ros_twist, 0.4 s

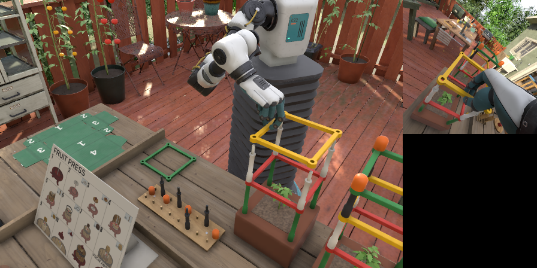R 525 -361 411, 14 11 -98, 84 51 18, 7, tips 16 34 125, 23 56 126, 6 56 125, -10 43 55, -22 42 51. Base. Camera 1103 -754 869, -76 26 -59, 32 95 0

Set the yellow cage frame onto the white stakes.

twist: {linear: {x: 0.001, y: 0.000, z: -0.013}, angular: {x: -0.01, y: 0.01, z: 0.07}}
gripper: {position: 0.000}
thumb: {thumb_x: 0.000, thumb_y: 0.000, thumb_z: 0.000}
index: {index_x: 0.000, index_y: 0.000, index_z: 0.000}
middle: {middle_x: 0.000, middle_y: 0.000, middle_z: 0.000}
ring: {ring_x: 0.000, ring_y: 0.000, ring_z: 0.000}
little: {little_x: 0.000, little_y: 0.000, little_z: 0.000}
cmd_vel: {linear: {x: 0.000, y: 0.000}, angular: {z: 0.000}}
